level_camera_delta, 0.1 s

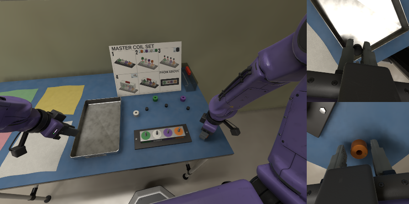R 254 572 284, 0 100 0, 58 0 81, 48. L -317 448 228, 17 95 26, 84 0 -54, 18. Base. Head -12 50. Camera 602, 0 77 64, 100 0 0

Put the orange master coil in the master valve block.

R506512497500500500497 L500500500500500500482 B500500500
